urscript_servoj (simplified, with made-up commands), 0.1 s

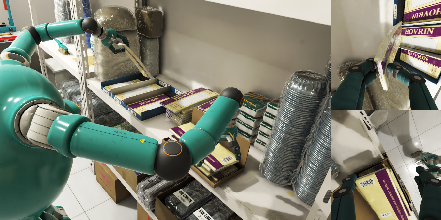R joints 67 76 -40 81 86 -100 -135, 512 -434 970, 0 1 -100, -91 42 0, 126, tips 0 -75 146, 12 74 146, -12 74 146. L joints 78 85 -44 113 57 -72 52, 600 344 1145, 81 11 -58, -59 6 -81, 7, tips 0 12 145, 12 -15 149, -12 -11 147. Torso joints 463. Base. Camera -99 -860 1564, 56 67 -50, 78 -62 5
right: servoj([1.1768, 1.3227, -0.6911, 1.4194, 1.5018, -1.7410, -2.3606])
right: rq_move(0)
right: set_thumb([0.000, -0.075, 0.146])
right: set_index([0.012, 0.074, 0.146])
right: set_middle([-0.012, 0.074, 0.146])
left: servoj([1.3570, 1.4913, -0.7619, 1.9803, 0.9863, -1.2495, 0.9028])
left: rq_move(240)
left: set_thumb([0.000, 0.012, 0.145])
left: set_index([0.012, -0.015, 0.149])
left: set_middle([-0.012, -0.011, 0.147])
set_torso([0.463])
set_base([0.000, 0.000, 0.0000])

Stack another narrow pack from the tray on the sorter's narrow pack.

right: servoj([1.1719, 1.3264, -0.6885, 1.4254, 1.5029, -1.7353, -2.3589])
right: set_index([0.012, 0.074, 0.147])
right: set_middle([-0.012, 0.074, 0.147])
left: servoj([1.3392, 1.4732, -0.7790, 1.8346, 0.9592, -1.1867, 0.8436])
left: rq_move(255)
left: set_thumb([0.000, 0.006, 0.143])
left: set_index([0.012, -0.005, 0.144])
left: set_middle([-0.012, -0.003, 0.144])
